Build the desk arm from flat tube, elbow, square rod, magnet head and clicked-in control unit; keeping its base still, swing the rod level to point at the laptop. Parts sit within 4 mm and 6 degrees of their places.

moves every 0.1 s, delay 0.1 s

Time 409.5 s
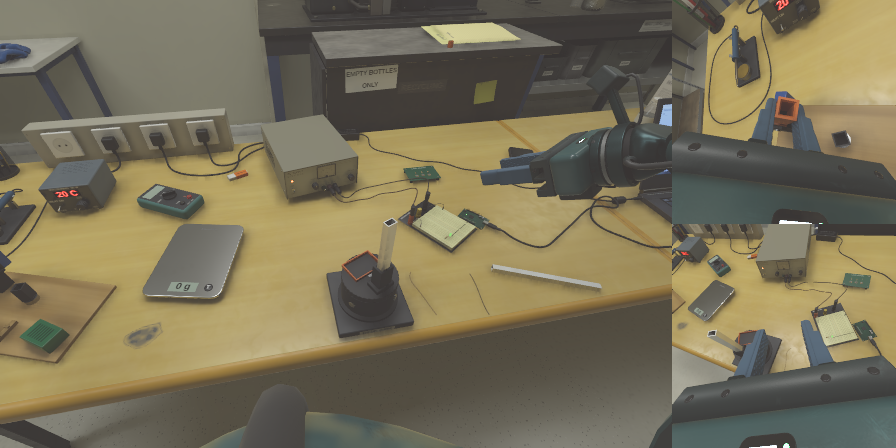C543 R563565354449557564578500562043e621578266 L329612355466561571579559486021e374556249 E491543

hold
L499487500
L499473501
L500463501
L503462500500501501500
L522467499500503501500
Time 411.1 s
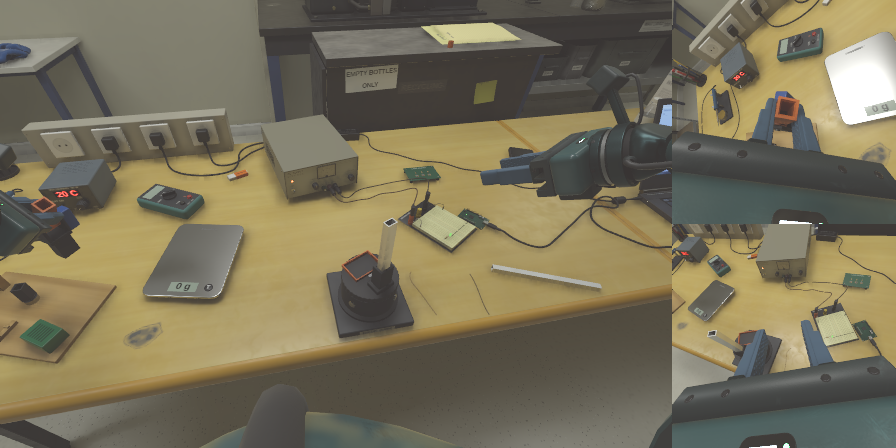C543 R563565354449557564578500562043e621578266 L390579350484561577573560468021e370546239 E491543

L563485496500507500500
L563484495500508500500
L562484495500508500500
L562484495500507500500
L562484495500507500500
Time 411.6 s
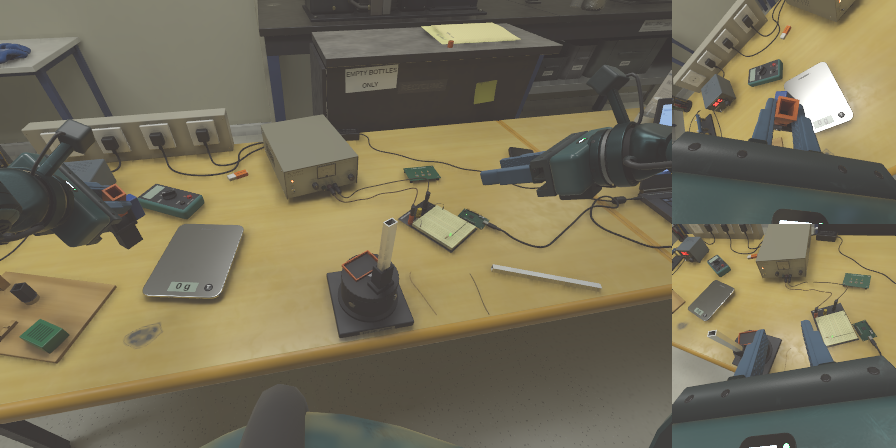C543 R563565354449557564578500562043e621578266 L424571348494561579569560459021e374549254 E491543

L562484495500507500500e518502541
L562484495501507500500
L563484495501507500500
L563485494500507500500
L562485494500508500500
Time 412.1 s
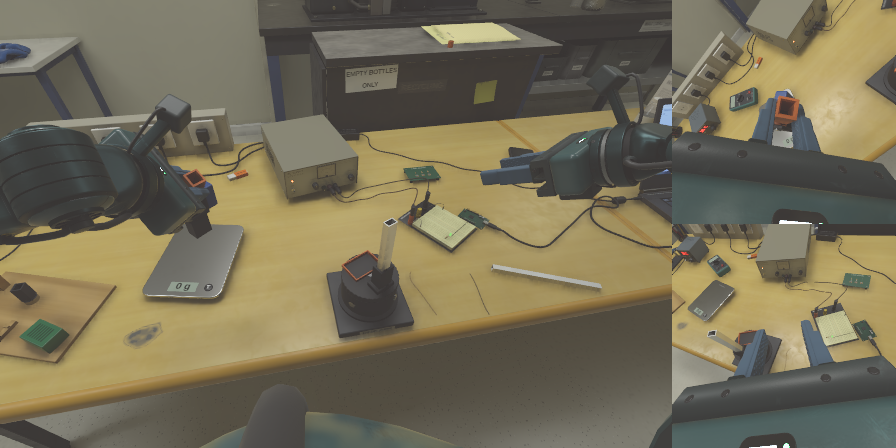C543 R563565354449557564578500562043e621578266 L458563345504561579563560451021e388550278 E491543

L561485495500508500500
L562484495501507499500
L562484494501507499500
L562484494501507500500
L562484494500507500500
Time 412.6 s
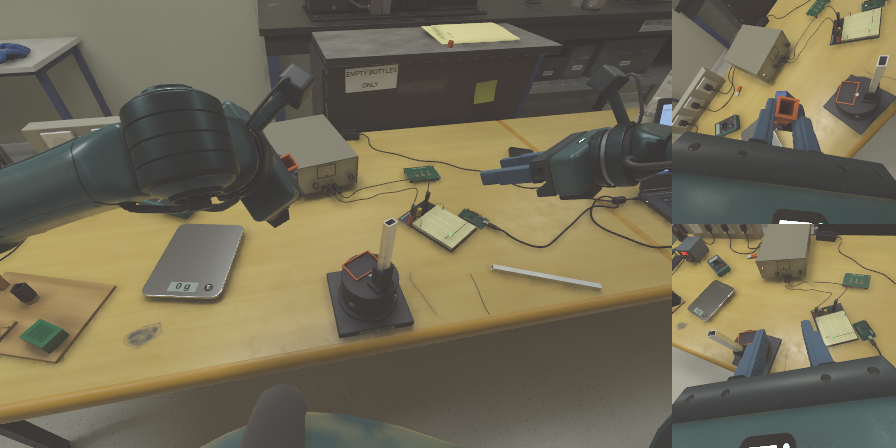C543 R563565354449557564578500562043e621578266 L491555343515560578556560443021e413546297 E491543

L562484494500507500500
L562485494500507500500
L559486494501507500500
L553489495501507499500
L537501496501505499500
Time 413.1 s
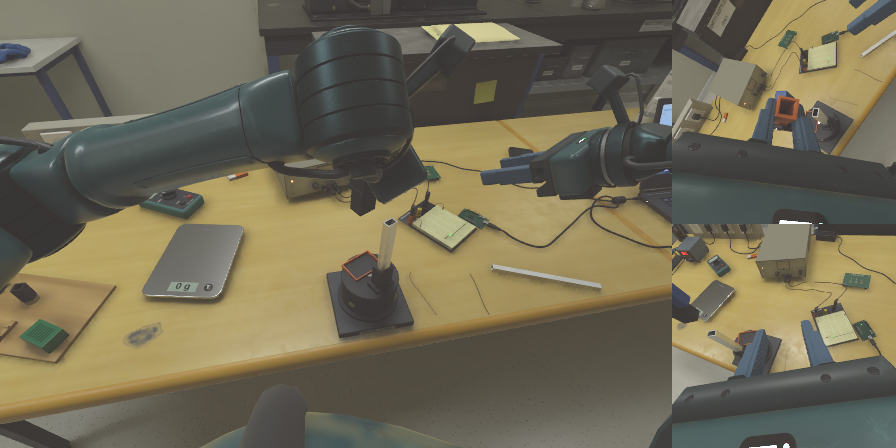C543 R563565354449557564578500562043e621578266 L523547340524561576548560437021e439539305 E491543

L519512498
L507511500500501499500
L501505500
hold
hold
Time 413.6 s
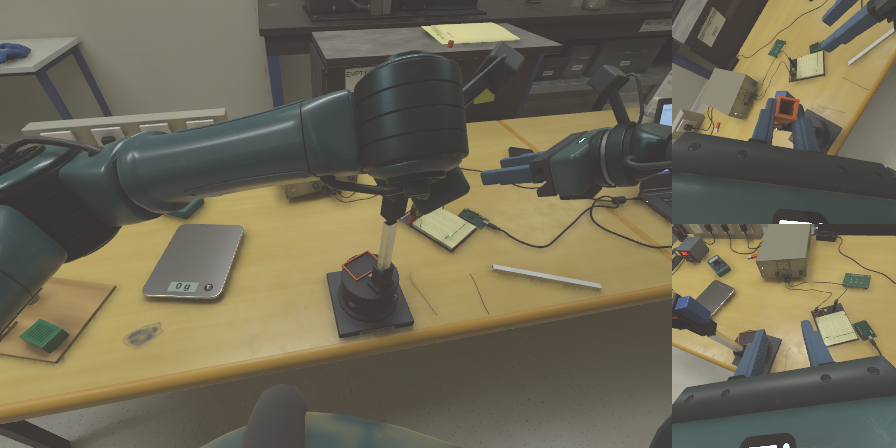C543 R563565354449557564578500562043e621578266 L528551340526560575548560436021e443541305 E491543

L499501499
L498503498499501500500
L498504498
L499504500
L500505500
L500505500
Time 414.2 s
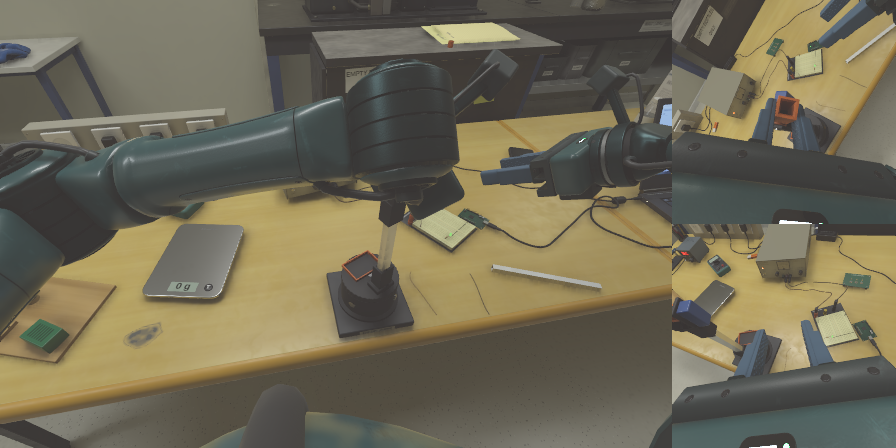C543 R563565354449557564578500562043e621578266 L527553339527561575547559435021e442542305 E491543

L500505500
L500505500
hold
hold
hold
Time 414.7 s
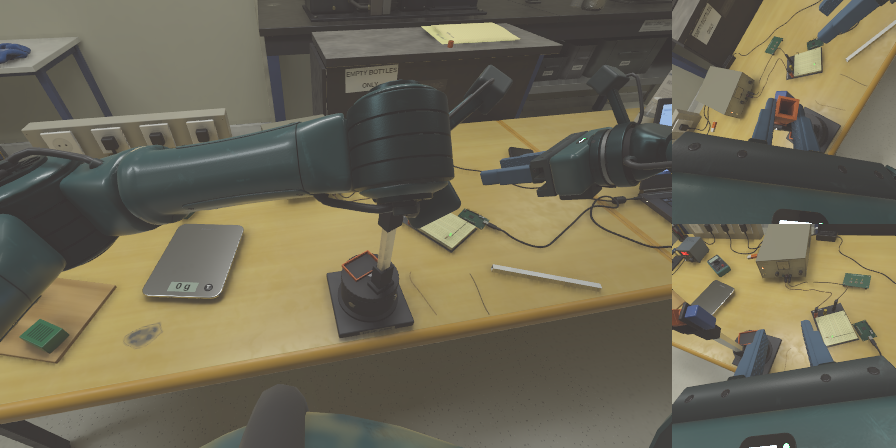C543 R563565354449557564578500562043e621578266 L527555339527561575547559435021e441543305 E491543

L500508500
L500516500
L500518500
L500514499
L500510499
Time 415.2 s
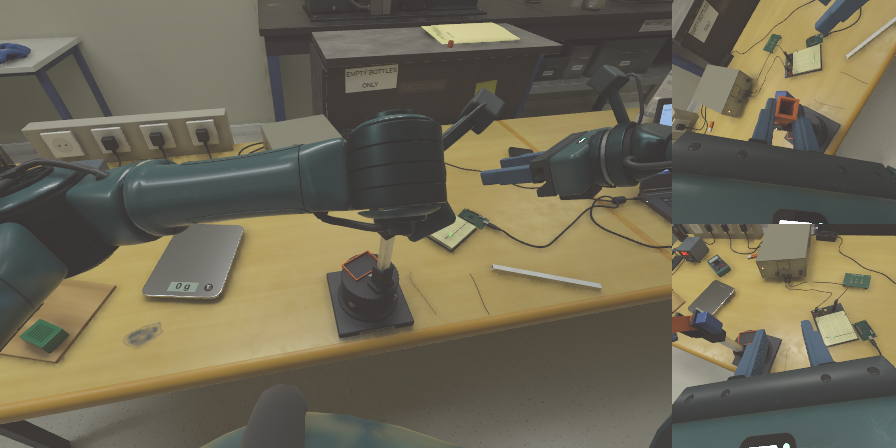C543 R563565354449557564578500562043e621578266 L527561339527561575547559435021e441546305 E491543

L500507500
hold
L500502500
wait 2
L500501500
L500500500500500501516
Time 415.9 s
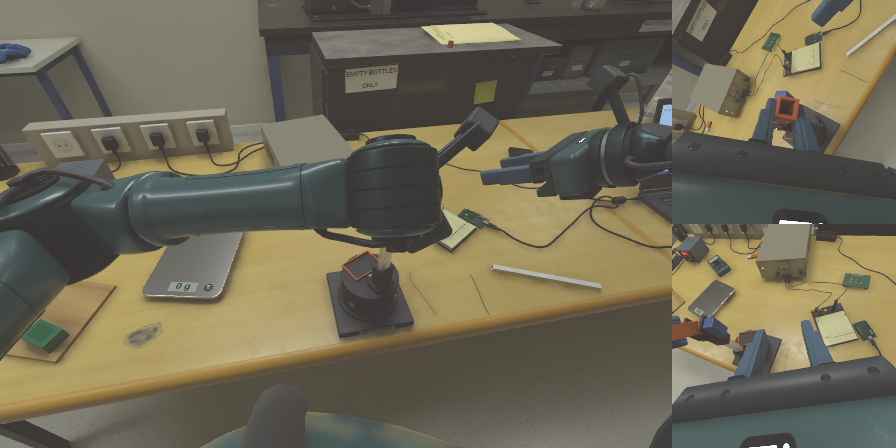C543 R563565354449557564578500562043e621578266 L527563339527560575547560435021e440547305 E491543

hold
hold
hold
hold
hold
R506506502499508499500 L497491490
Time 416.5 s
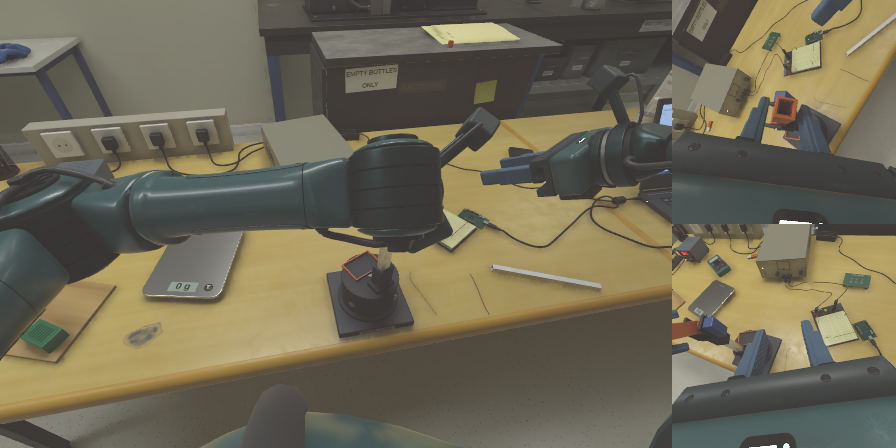C543 R563565354449557564578500562043e621578266 L527563339526561575546560435037e441547305 E491543

R513513504498516499500 L490484481499500498500
R520519505498524499500 L475485480495499492500
R524522507497528499500 L460491486491497485500
R525524507496531499500 L448499495488495480500
R526525506496531499500 L443504502487494477500
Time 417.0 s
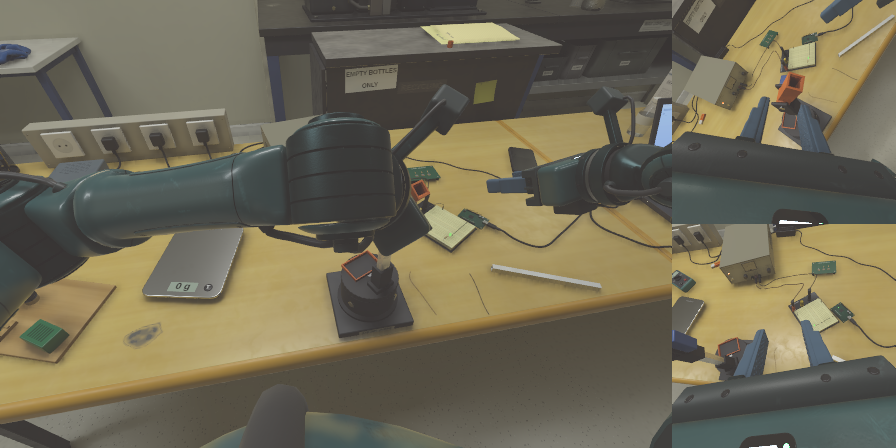C543 R572574357476561576595501530043e619582262 L515558331534562570556547432037e424552301 E491543

R526525505496531499500e486515505 L441508506488492478500
R526525504496532500500 L440509506490490480500
R526525504496532500500 L440511506492489482500
R525525503496531501500e496499514 L439512506493488484500
R524525503496531501500e514476518 L439512505494487486500
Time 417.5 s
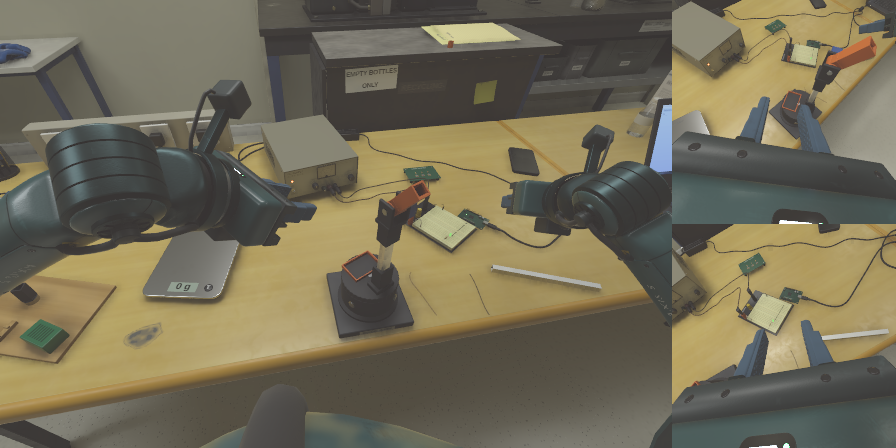C543 R586587359520566572596501473043e613588267 L483563334546559566578509438037e392565275 E491543

R525525502496532501500e520464523 L438513504495487488500
R526525501497532502500e512470524 L438514503496486490500
R525525500497532503500e501484523 L437515503497485491500
R524525499497531503500e494492522 L437515501497485493500
R521525500497530503500e491494521 L438515499498485496500
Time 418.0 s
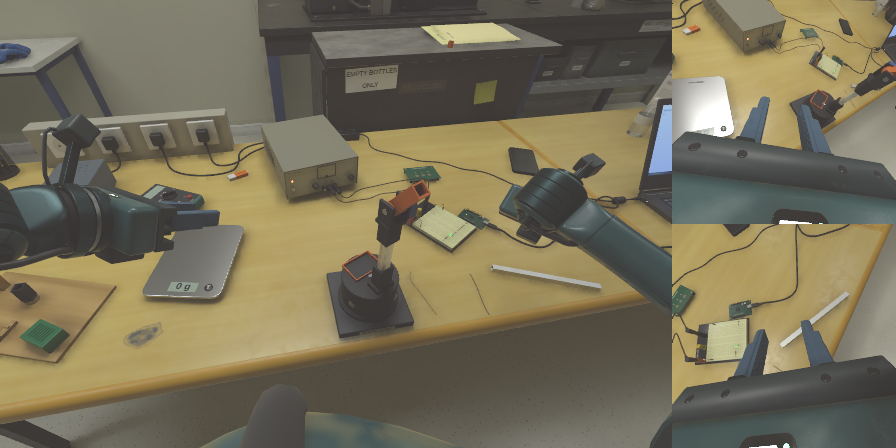C543 R600600360553571546565500424043e617575279 L450569335540555573591487460037e374560244 E491543

R521525500498531504500e490493522 L437515497498485498500
R521524500499531504500e490493521 L436515496498485499500
R520525499499531504500e490493520 L436514494499485500500
R519525499499530504500e489492521 L436514492499485502500
R518524500499530504500e488491521 L435513491499485504500
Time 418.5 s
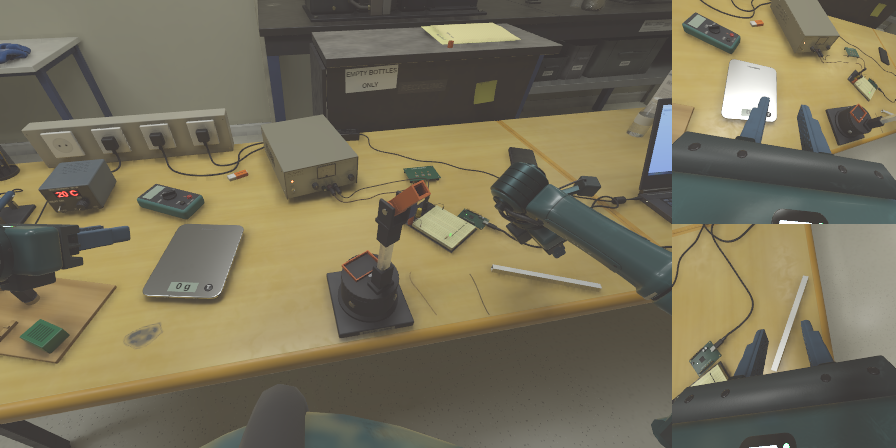C543 R611614359565576509513500401043e611572290 L416577332521556580598484486037e369538222 E491543

R517524500500528504500e487491520 L436512490499486506500
R518527499501521503500e491493515 L436510488499486508500
R517529498501512501500e496495507 L440509488499487509500
R516528497500506501500e499497503 L450506489500490508500
R512523497 L464504492500493506500
